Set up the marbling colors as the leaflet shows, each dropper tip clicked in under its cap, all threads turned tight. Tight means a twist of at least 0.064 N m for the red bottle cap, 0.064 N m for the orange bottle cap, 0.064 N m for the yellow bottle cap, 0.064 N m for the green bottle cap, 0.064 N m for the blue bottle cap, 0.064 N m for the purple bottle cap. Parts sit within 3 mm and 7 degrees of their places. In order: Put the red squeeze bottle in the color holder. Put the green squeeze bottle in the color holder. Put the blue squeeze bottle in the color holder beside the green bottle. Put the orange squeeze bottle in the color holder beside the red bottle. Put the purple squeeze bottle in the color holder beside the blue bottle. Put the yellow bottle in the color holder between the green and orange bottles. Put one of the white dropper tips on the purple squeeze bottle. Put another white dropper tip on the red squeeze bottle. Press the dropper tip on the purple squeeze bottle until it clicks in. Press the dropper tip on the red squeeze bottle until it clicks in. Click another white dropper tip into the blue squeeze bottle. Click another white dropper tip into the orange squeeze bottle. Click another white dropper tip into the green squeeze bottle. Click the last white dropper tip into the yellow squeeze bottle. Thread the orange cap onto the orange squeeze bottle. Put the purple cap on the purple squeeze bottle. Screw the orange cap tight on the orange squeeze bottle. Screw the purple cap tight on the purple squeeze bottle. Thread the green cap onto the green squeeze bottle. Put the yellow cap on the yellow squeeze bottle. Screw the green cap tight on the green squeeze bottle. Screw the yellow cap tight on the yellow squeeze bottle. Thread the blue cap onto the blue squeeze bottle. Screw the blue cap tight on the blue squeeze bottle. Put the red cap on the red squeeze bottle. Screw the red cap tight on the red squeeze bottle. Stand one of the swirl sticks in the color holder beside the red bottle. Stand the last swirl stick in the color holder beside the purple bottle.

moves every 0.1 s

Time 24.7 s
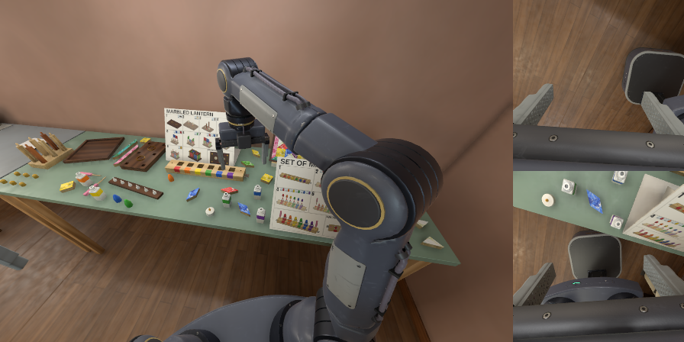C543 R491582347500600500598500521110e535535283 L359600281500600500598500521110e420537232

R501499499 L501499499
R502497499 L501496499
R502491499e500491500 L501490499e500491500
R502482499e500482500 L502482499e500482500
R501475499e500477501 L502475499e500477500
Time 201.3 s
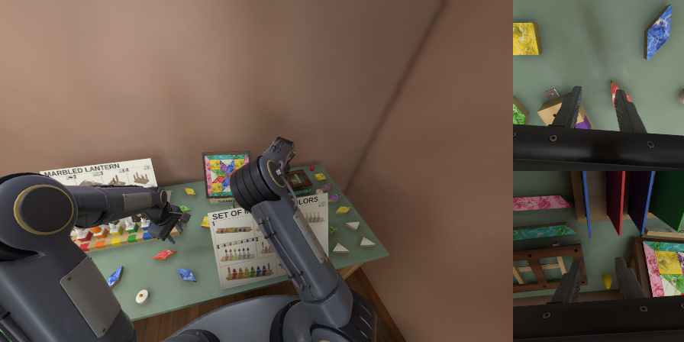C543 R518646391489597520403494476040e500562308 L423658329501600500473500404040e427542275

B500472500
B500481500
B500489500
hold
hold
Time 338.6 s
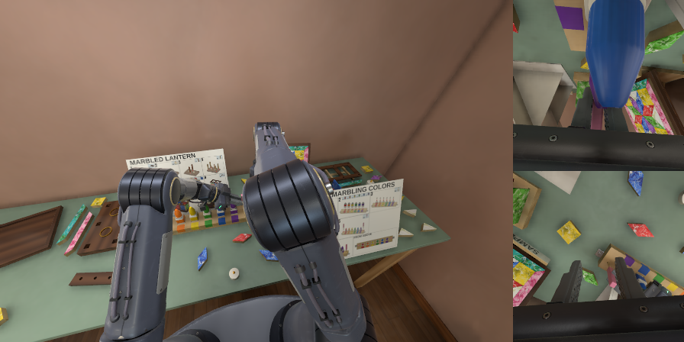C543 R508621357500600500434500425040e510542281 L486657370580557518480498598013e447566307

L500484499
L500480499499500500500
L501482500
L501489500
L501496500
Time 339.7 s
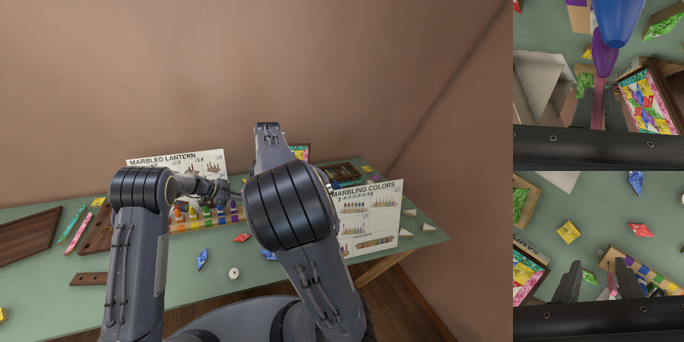C543 R508621357500600500434500425040e510542281 L486650370580557517480500598013e447562304

L501505499
L501505499
L500505499
L500505499
L500505499
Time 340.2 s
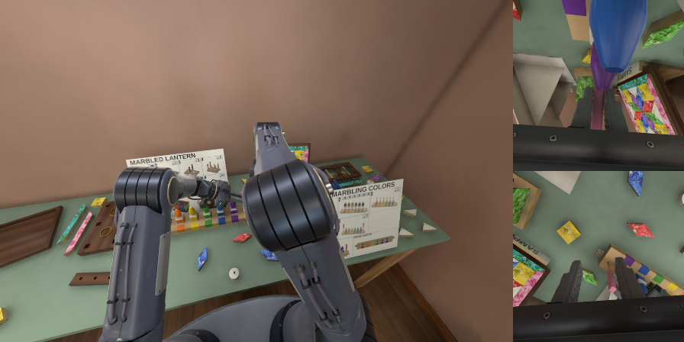C543 R508621357500600500434500425040e510542281 L486653371580557516480501598013e447564306

L500505498
L500505497501500500500
L500506497
L500506497
L500506497
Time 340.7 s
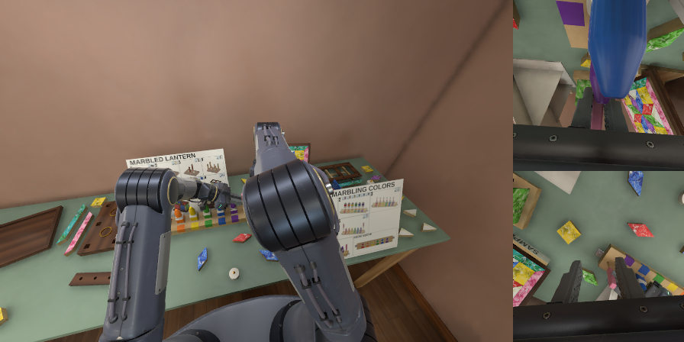C543 R508621357500600500434500425040e510542281 L486656370580557518479499598013e447565307

L500505496
L501505496
L501507497
L500499499500500500500
L500498498499500498500
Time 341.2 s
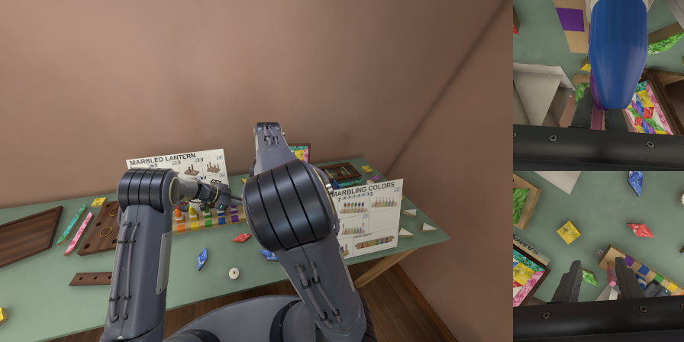C543 R508621357500600500434500425040e510542281 L486657370579558518479498598013e447565307

L500497498499500498500
hold
hold
hold
L501492497499501499500
L501484498
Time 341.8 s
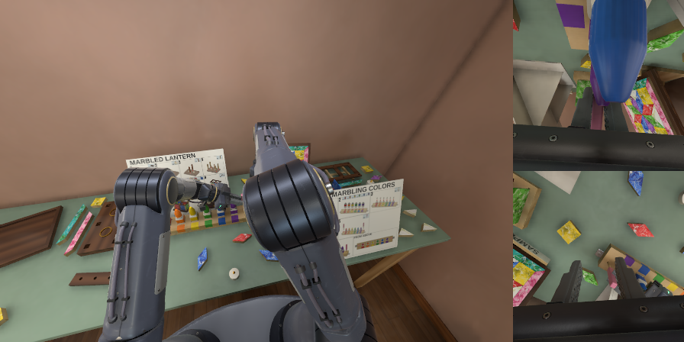C543 R508621357500600500434500425040e510542281 L486655370580557518479499598013e446565306

L501480498
L502482499499500500500
L500489500499500501500
L500495500
hold
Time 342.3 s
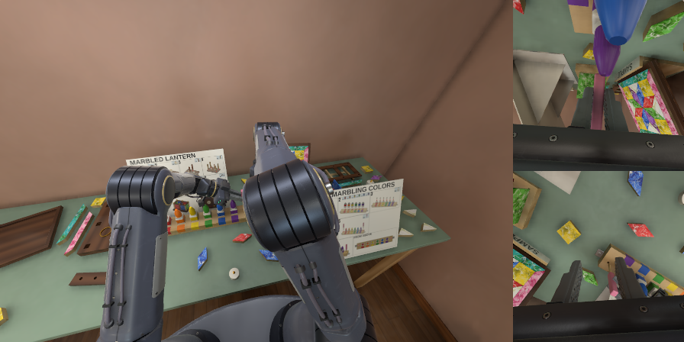C543 R508621357500600500434500425040e510542281 L486649370580558516480500598013e447562304

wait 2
L500500500
L500502501
L500502502
L500502501
L500503500
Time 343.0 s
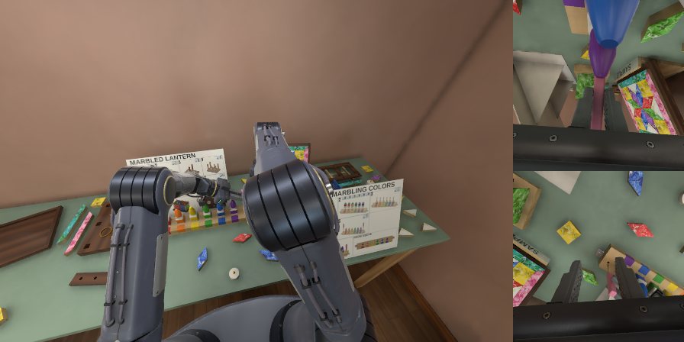C543 R508621357500600500434500425040e510542281 L486650371580558516480500598013e447563305

L500505499
L500505499
L500505499
L500505499
L500505499
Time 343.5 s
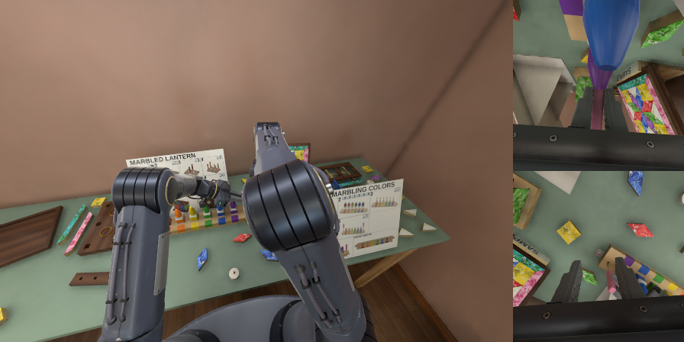C543 R508621357500600500434500425040e510542281 L486653371580557516480500598013e446564306

L500505499
L500505499
L500505498
L500505498501500500500
L500505498
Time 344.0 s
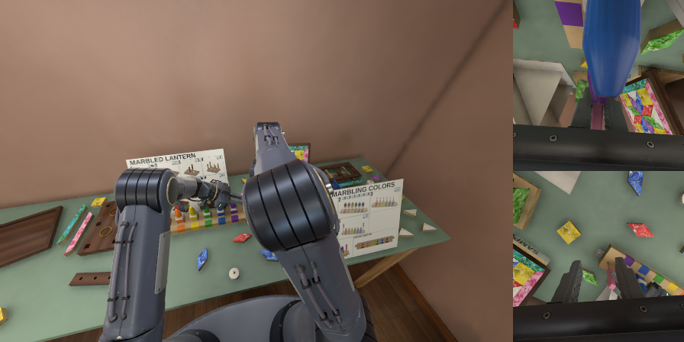C543 R508621357500600500434500425040e510542281 L486656371580557517480500598013e446566307

L500505498
L500505498
L500506498
L500499499500500500500
L499498499500500499500
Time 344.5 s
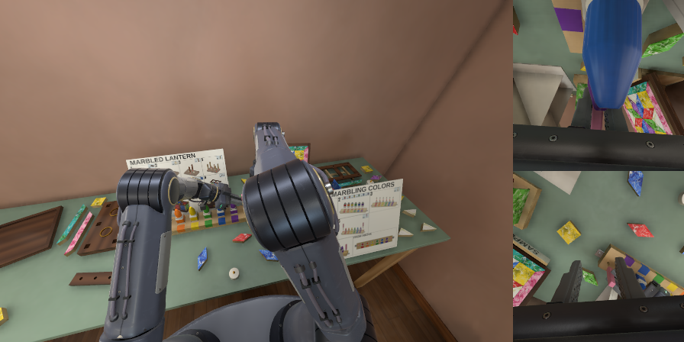C543 R508621358500600500434500425040e510542281 L486658371579559517480499598013e446566307

hold
hold
hold
hold
L500492499500500499500
L500484499
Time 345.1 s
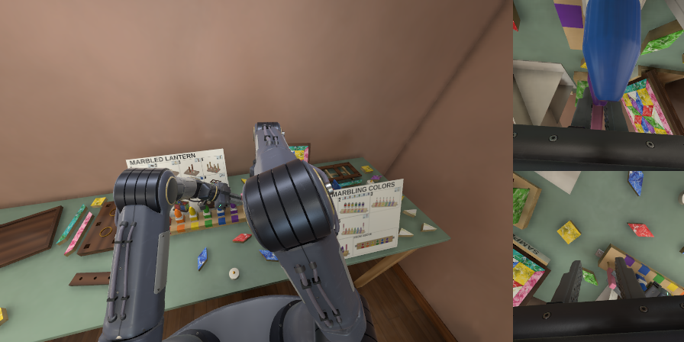C543 R508621357500600500434500425040e510542281 L485656371580557517480499598013e446566307

L501480500499500500500
L501482500
L501488500
hold
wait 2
L500501498
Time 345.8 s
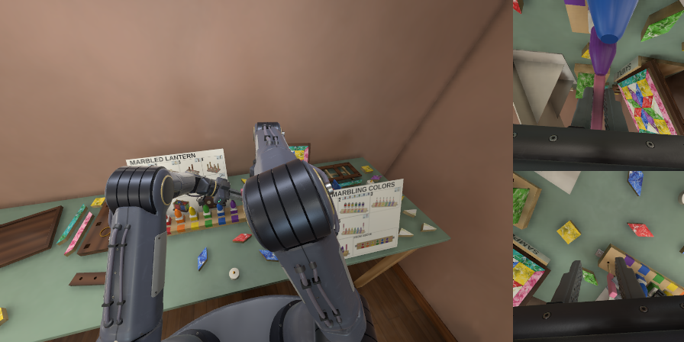C543 R508621357500600500434500425040e510542281 L486649371580558516480500598013e446562304

L499503497
L499505497
L500505498
L501505499
L500505499
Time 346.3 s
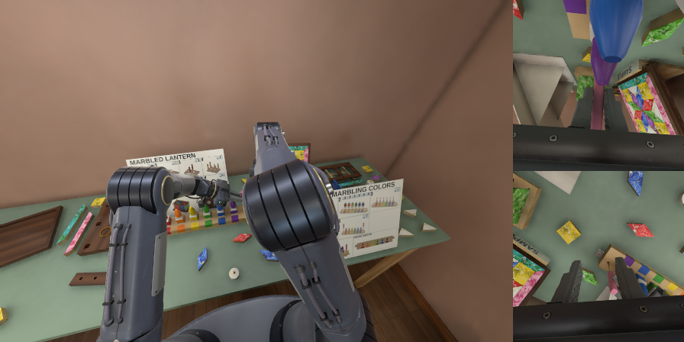C543 R508621357500600500434500425040e510542281 L485652370580558516480500598013e445563305

L500505499
L500505499
L500505499
L500505498
L499506497
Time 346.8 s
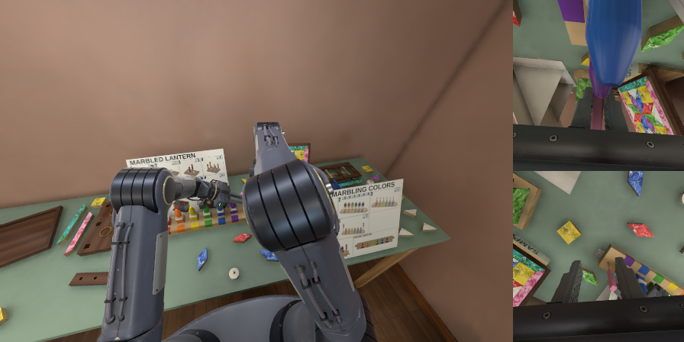C543 R508621357500600500434500425040e510542281 L485655370580557517480500598013e445565306

L499506497
L499506497500500501500
L499506497
L499506497
L499508497
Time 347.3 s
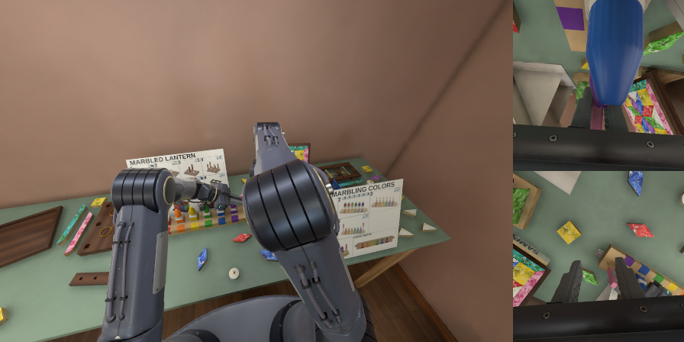C543 R508621357500600500434500425040e510542281 L485657370580558517480499598013e445565307

L500499498500500499500
hold
hold
L500499498
hold
hold
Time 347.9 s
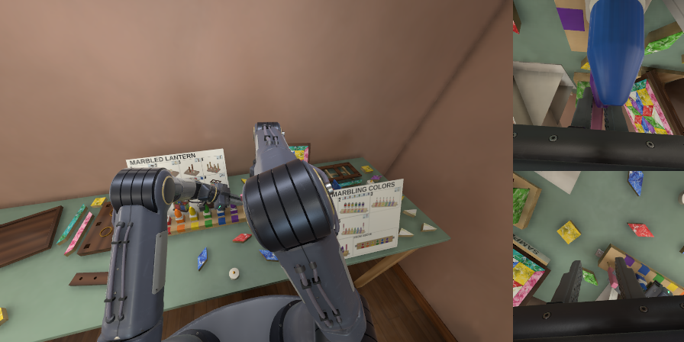C543 R508621357500600500434500425040e510542281 L485657370580557518480498598013e444565306

L500492498499500500500
L500484499
L501480499
L501483499499500500500
L501490500
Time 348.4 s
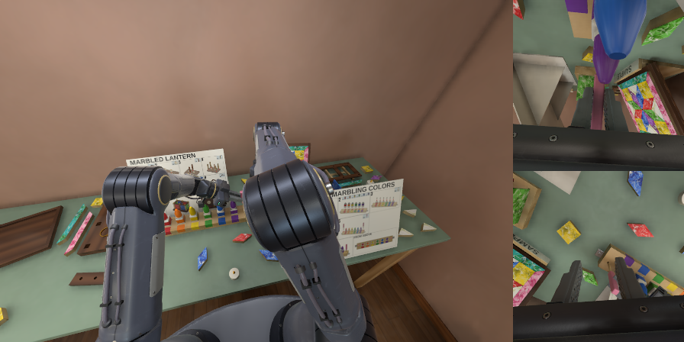C543 R508621357500600500434500425040e510542281 L485650370580558517479500598013e445562304

L500495500
hold
hold
hold
L502500500
L503501501
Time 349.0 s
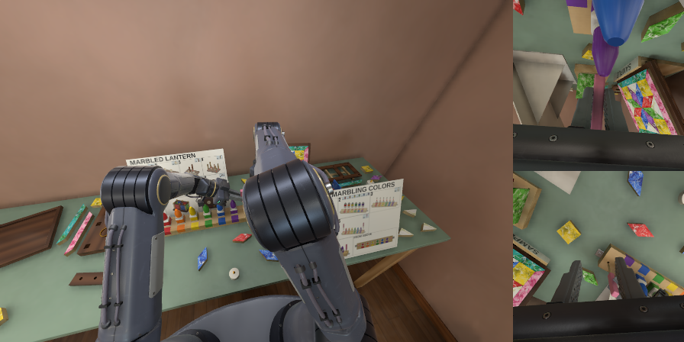C543 R508621357500600500434500425040e510542281 L486650370580558517479500598013e445561303

L504502501499501500500
L504502500
L502503499500500501500
L501504499
L500505499
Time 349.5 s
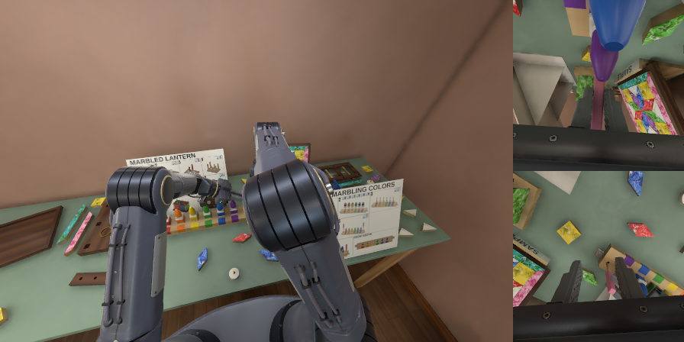C543 R508621357500600500434500425040e510542281 L487651371579558516480500598013e446563305

L500506499
L500506499
L500506499
L500499499500500500500
L501500500
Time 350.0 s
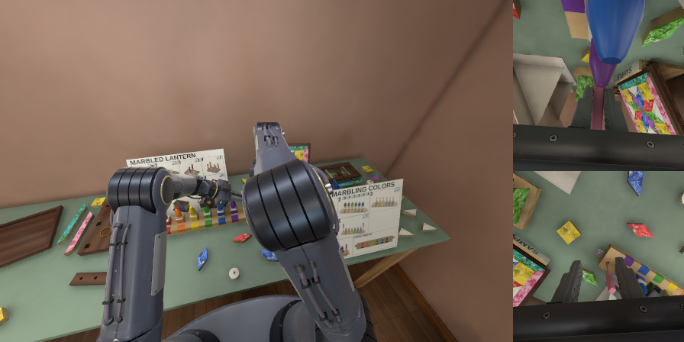C543 R508621358500600500434500425040e510542282 L486652371580558516480500598013e445564306

hold
hold
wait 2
R502498499 L502498499
R508492497 L502487499499499501500
R516485495 L504475500499498502500
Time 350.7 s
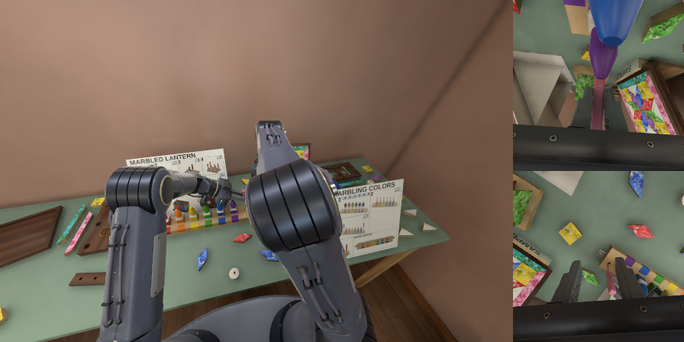C543 R511619357500600500434500425040e511542280 L487649371579559516479501598013e446562304

R524477492 L506468501498495504500
R529474492 L509467502496491505500
R525477493 L509463502495487506500
R518484495 L505460502495486507500
R509492497 L496463501496485507500e517479471
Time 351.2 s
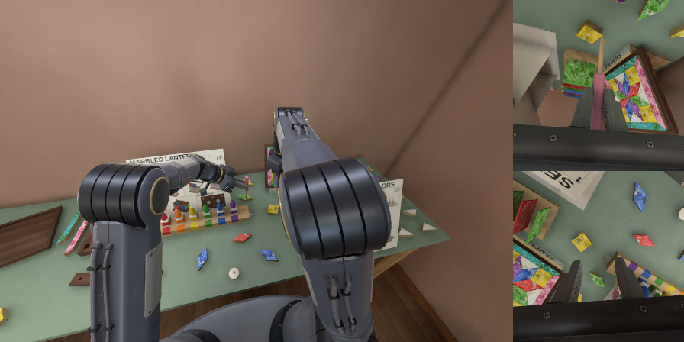C543 R522609354500600500434500425040e519537277 L490630373568568526460505592013e452550292

L489469499496486506500
R500499499 L487479498497489504500
L489486498498492503500
L494493499499495502500
hold
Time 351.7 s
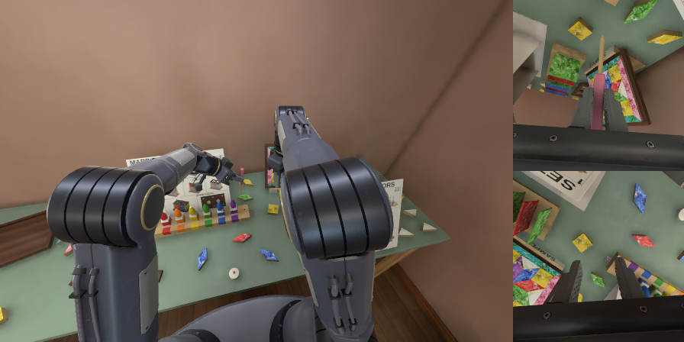C543 R522608354500600500434500425040e520537277 L485622373559573534446505584013e456544283

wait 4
R499499498 L501500498
hold
hold
hold
B500498500
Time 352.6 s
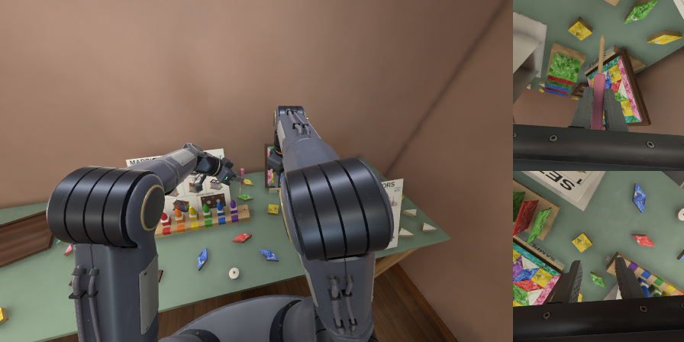C543 R522608354500600500434500425040e520537276 L485622372559573534446505584013e456544282

B500491500
B500481500
B500471500
B500461500
B500453501
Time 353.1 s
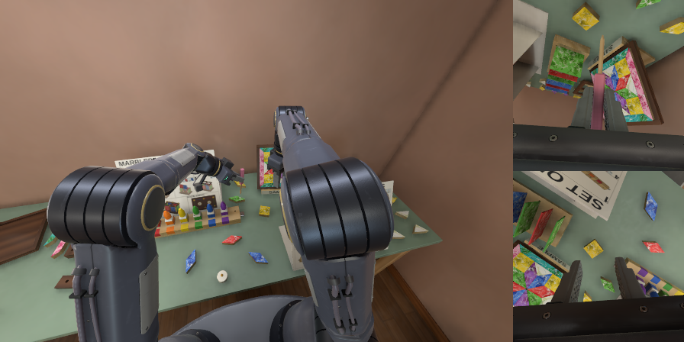C543 R522608354500600500434500425040e518537276 L486622372559573534446505584013e454544282

B500445501
B500440500
B500434500
B500431501
B500429501
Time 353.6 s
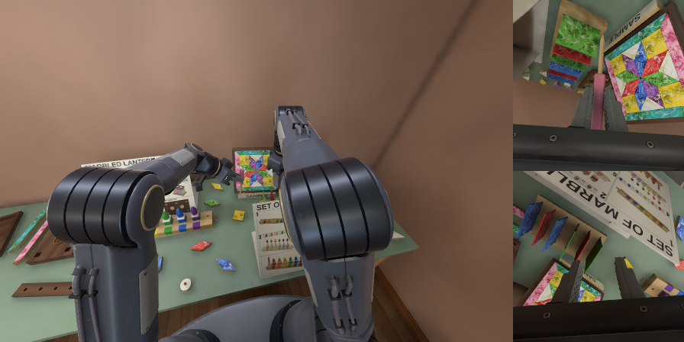C543 R522608354500600500434500425040e516537276 L485622372559573534446505584013e452544282

B500430500
B500431500
B500433501
B500436501
B500442500
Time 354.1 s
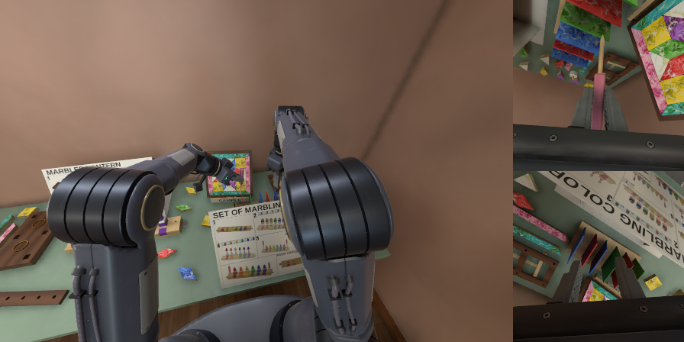C543 R522608354500600500434500425040e516537276 L485622372559573534446505584013e452544282

B500451500
B500459500
B500468500
B500476500
B500487500
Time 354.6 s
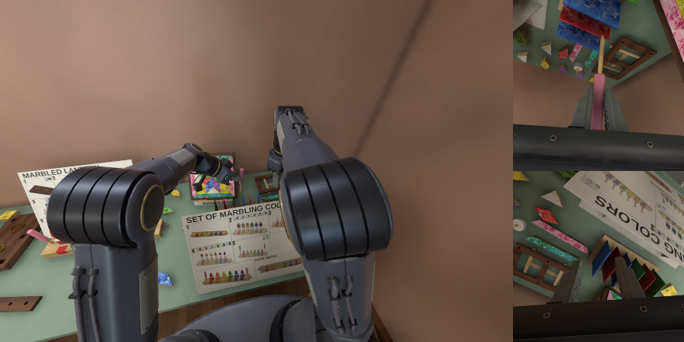C543 R521608354500600500434500425040e518537276 L485622372559573534446505584013e454544282

hold
hold
hold
hold
hold
